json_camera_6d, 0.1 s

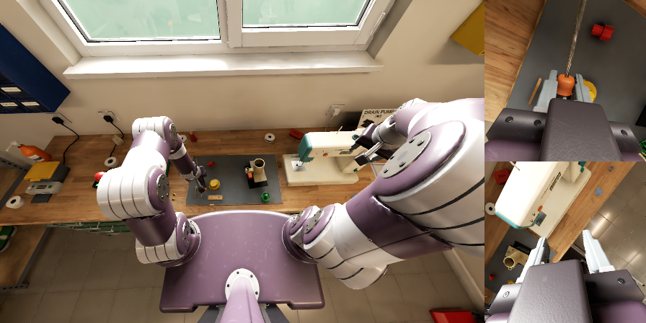R 403 -31 536, 23 24 94, 75 57 -33, 56. L -230 80 884, -2 20 98, 95 -29 8, 26. Base. Camera 891, 0 -52 -86
{"right": {"position": [0.403, -0.031, 0.536], "rotation": [0.619, -0.784, 0.049, 0.750, 0.571, -0.335], "gripper": 0.056}, "left": {"position": [-0.230, 0.080, 0.884], "rotation": [-0.300, -0.935, 0.188, 0.954, -0.289, 0.084], "gripper": 0.026}, "base": [0.000, 0.000, 0.000]}

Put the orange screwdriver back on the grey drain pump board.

{"right": {"position": [0.403, -0.031, 0.537], "rotation": [0.619, -0.783, 0.050, 0.749, 0.571, -0.336], "gripper": 0.056}, "left": {"position": [-0.239, 0.094, 0.899], "rotation": [-0.154, -0.919, 0.363, 0.988, -0.138, 0.068], "gripper": 0.017}, "base": [0.000, 0.000, 0.000]}
